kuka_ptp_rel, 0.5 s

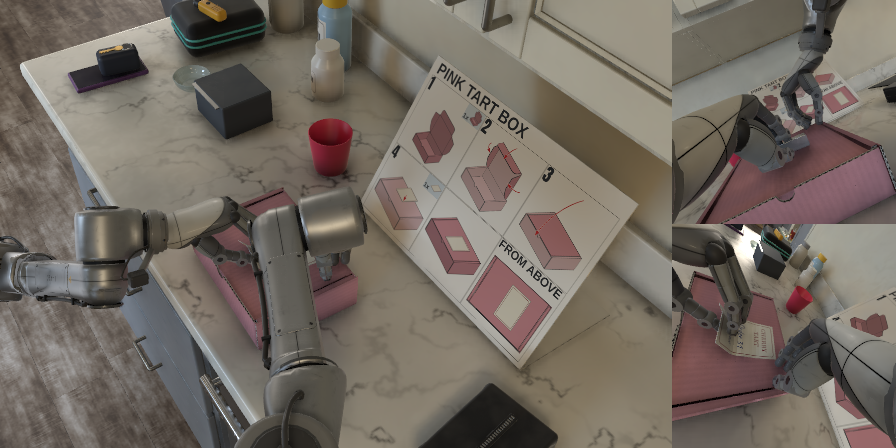R joints 79 54 -70 99 82 -53 16, 723 -111 86, 0 0 -100, 66 75 0, 13, tips 16 36 135, 25 65 135, 6 65 135, -11 65 131. L joints 36 18 -45 118 -11 -68 59, 651 -29 88, 55 -34 -76, -78 12 -62, 0, tips 17 -41 133, 24 -56 134, 7 -56 135, -11 -54 132. Torso joints 680. Base. Camera 237 -742 976, 44 55 -71, 78 -62 0

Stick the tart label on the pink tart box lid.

R: PTP_REL {A1 -0.90, A2 0.20, A3 -0.08, A4 -0.08, A5 -0.32, A6 0.59, A7 -0.55}
R: GRIP(13.3)
L: PTP_REL {A1 0.03, A2 -0.03, A3 0.00, A4 -0.14, A5 0.02, A6 0.07, A7 0.00}
L: SET_thumb({thumb_x 0.0, thumb_y -2.4, thumb_z -0.2})
L: SET_index({index_x -0.7, index_y 1.8, index_z 0.0})
L: SET_middle({middle_x -0.9, middle_y 1.3, middle_z -0.5})
